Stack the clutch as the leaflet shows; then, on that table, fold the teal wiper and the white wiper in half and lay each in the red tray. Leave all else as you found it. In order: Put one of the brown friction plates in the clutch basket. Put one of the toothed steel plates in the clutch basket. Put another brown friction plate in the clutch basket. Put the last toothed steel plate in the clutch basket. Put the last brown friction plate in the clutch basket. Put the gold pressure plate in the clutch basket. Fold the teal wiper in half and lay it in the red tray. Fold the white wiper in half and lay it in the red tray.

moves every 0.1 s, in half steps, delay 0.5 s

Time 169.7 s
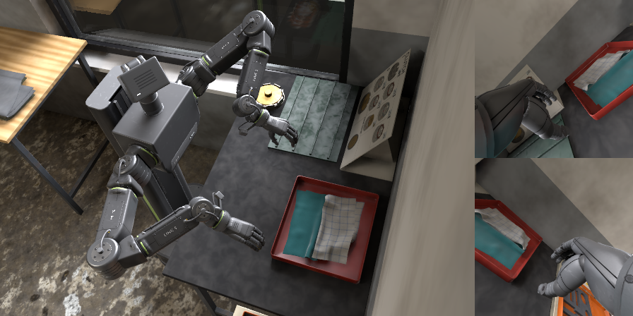C555 R469816387524597491590474465051t513508605i517571605m503571605r489571602l477573592e370780363 L499816477524597490410526535051t512492605i518429605m503429606r489428602l478430593e483754560

hold
hold
hold
hold
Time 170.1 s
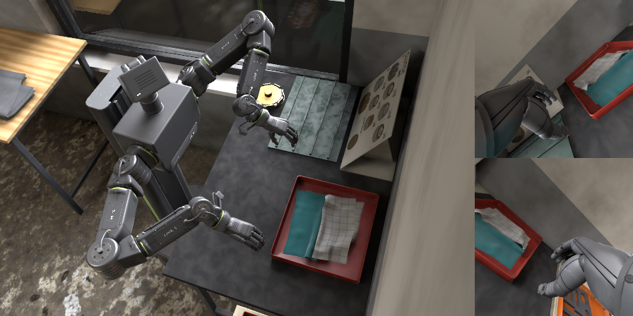C555 R468816387524597491590474465051t513508605i517571605m503571605r489571602l477573592e370780363 L499816477524597490410526535051t512492605i518429605m503429606r489428602l478430593e483754560

hold
hold
hold
hold
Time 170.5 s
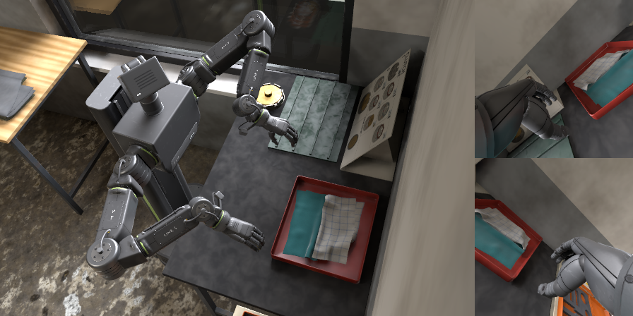C555 R468816387524597491590474465051t513508605i517571605m503571605r489571602l477573592e370780363 L499816477524597490410526535051t512492605i518429605m503429606r489428602l478430593e483754560

done
